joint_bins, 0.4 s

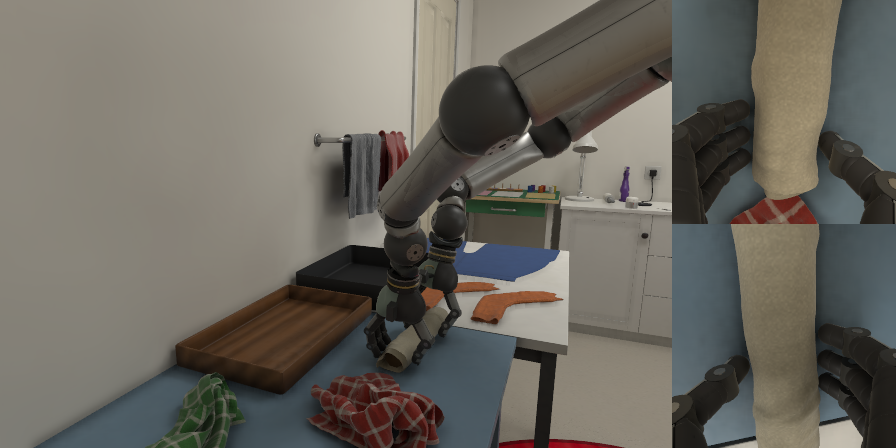R joints 51 27 -84 73 -52 -24 125, 538 -104 29, 13 19 -97, 99 -8 12, 56, tips 0 -38 145, 23 35 147, 0 35 147, -23 35 146. L joints 62 16 -102 65 -47 -12 129, 553 45 29, 10 -20 -97, -99 8 -12, 55, tips 0 38 145, 23 -35 146, 0 -35 147, -23 -35 147. Torso joints 901. Camera 283 869 448, 43 -88 -19, -90 -44 0

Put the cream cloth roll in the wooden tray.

127 131 127 132 132 125 127 77 128 136 128 128 120 128 128 122 128 128 121 128 127 128 128 131 131 124 128 75 128 120 128 128 135 128 128 136 128 128 134 128 128
